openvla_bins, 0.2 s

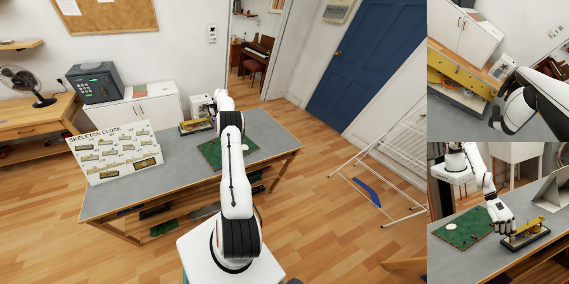R -13 -193 1162, 0 70 72, -31 -68 66, 13, tips 24 43 155, 25 91 156, 9 62 106, -14 57 94, -31 55 85. Camera 783, 0 -70 -72

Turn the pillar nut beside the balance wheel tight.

124 119 137 128 128 128 24 128 128 128 128 128 128 128 128 128 128 128 128 128 128 128
